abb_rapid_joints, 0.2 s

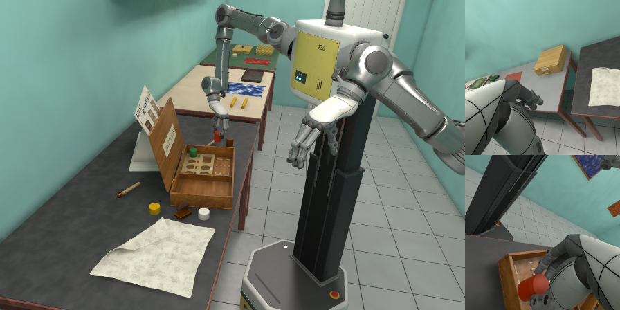R joints 35 98 -110 116 -4 22 5, 263 -428 142, 19 3 -98, -13 99 0, 30, tips 15 27 134, 26 73 136, 6 74 135, -11 47 60. L joints 11 70 14 134 66 -93 39, 504 447 486, 0 0 -100, -100 0 0, 104, tips 9 10 133, 25 -112 135, 7 -113 135, -11 -113 131. Torso joints 920. Base. Camera 1078 996 868, -48 -75 -46, -86 51 6
T_ROB_R: MoveAbsJ [34.9,98.3,-110.4,115.7,-3.9,21.7,4.5], vmax, fine, tool0;
T_ROB_R: g_MoveTo 29.6;
T_ROB_R: Set_thumb [14.7,27.2,133.9];
T_ROB_R: Set_index [26.4,72.5,135.7];
T_ROB_R: Set_middle [6.2,73.6,135.1];
T_ROB_R: Set_ring [-10.8,47.0,60.3];
T_ROB_L: MoveAbsJ [10.6,70.2,14.0,134.0,66.3,-93.4,39.1], vmax, fine, tool0;
T_ROB_L: g_MoveTo 103.7;
T_ROB_L: Set_thumb [8.8,9.9,133.1];
T_ROB_L: Set_index [24.9,-112.5,134.8];
T_ROB_L: Set_middle [6.5,-112.6,135.3];
T_ROB_L: Set_ring [-11.3,-113.3,131.3];
Set_torso [920.4];
Set_base [0.0,0.0,0.0];

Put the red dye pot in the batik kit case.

T_ROB_R: MoveAbsJ [41.5,94.9,-112.1,112.9,-2.5,20.5,11.4], vmax, fine, tool0;
T_ROB_R: g_MoveTo 14.8;
T_ROB_R: Set_thumb [15.7,44.1,129.1];
T_ROB_R: Set_index [25.0,64.1,133.6];
T_ROB_R: Set_middle [6.4,66.3,132.4];
T_ROB_R: Set_ring [-10.8,46.3,60.6];
T_ROB_L: MoveAbsJ [10.7,70.2,14.1,133.9,66.4,-93.4,39.1], vmax, fine, tool0;
Set_base [0.0,0.1,0.0];
